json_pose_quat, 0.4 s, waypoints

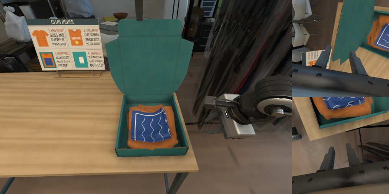R 375 -213 953, 34 15 -93, 94 2 34, 29. L 587 20 1247, 58 1 -82, -82 -2 -58, 46. Base. Head 0 42. Camera 123 0 1308, 74 0 -67, 0 -100 0
{"right": {"position": [0.375, -0.213, 0.953], "rotation": [0.070, 0.678, 0.711, 0.174], "gripper": 0.029}, "left": {"position": [0.587, 0.020, 1.247], "rotation": [0.217, -0.681, 0.667, -0.212], "gripper": 0.046}, "base": [0.000, 0.000, 0.000], "head": [0.001, 0.733]}

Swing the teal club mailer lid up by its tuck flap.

{"right": {"position": [0.376, -0.213, 0.953]}, "left": {"position": [0.624, 0.020, 1.198], "rotation": [0.216, -0.681, 0.667, -0.212]}, "head": [0.001, 0.736]}
